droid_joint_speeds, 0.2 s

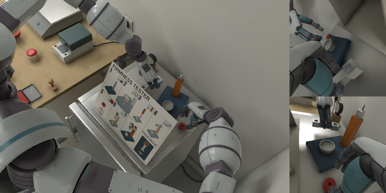R joints 85 61 -96 90 118 -46 -42, 652 -294 69, -19 12 -97, 55 84 0, 46, tips 21 24 153, 30 91 155, 6 91 154. L joints 106 30 -126 95 121 -18 -66, 675 -8 55, 29 -5 -96, 15 99 0, 16, tips 22 -40 153, 30 -76 155, 6 -76 155. Torso joints 548. Base. Camera 67 -531 1150, 40 37 -84, 74 -66 7

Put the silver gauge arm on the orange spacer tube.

[-0.01, -0.01, 0.00, -0.02, 0.01, 0.00, -0.01, 0.61, 0.000, 0.000, 0.000, 0.000, 0.000, 0.000, 0.000, 0.000, 0.000, 0.42, 0.02, -0.16, 0.21, 0.07, 0.04, 0.31, 0.99, 0.000, -0.005, -0.007, -0.001, 0.005, -0.006, 0.002, 0.005, -0.004, 0.002, 0.000, 0.000, 0.00]
